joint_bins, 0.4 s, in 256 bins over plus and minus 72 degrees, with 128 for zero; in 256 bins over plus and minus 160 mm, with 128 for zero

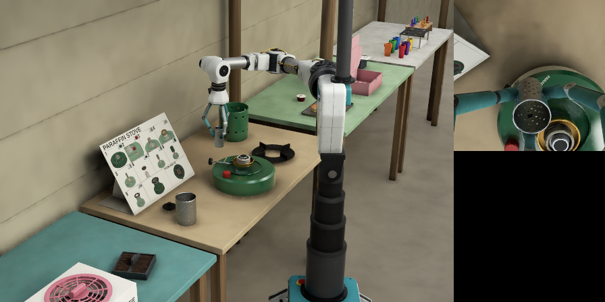R joints 77 63 -71 108 -95 97 43, 460 -272 190, 1 0 -100, -100 0 -1, 34, tips 0 -21 199, 21 12 199, -21 13 199. Torso joints 389. Base. Camera 224 2325 1288, 7 -91 -41, -100 -7 -1

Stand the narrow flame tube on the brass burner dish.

128 126 130 151 133 131 153 28 128 128 128 127 129 128 128 128 128 128 128 128 128
